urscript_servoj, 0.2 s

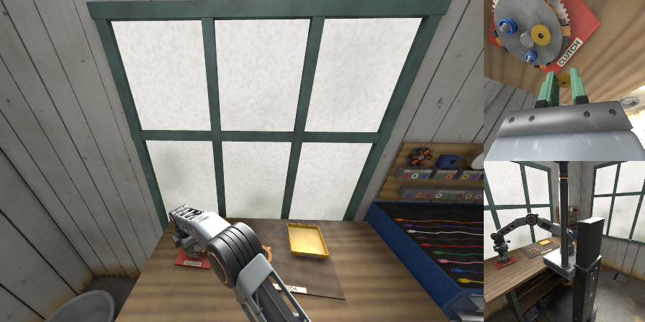R joints -45 54 65 0 61 -88, 473 418 115, 0 1 -100, -73 -68 -1, 23. Torso joints 574. Base. Camera 31 170 771, 89 3 -46, 4 -100 0
servoj([-0.7906, 0.9412, 1.1304, 0.0021, 1.0621, -1.5277])
rq_move(194)
set_torso([0.574])
set_base([0.000, 0.000, 0.0000])

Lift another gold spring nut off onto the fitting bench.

servoj([-0.8146, 0.9018, 1.2601, -0.0029, 0.9720, -0.9690])
rq_move(254)
set_base([0.000, 0.000, 0.0002])
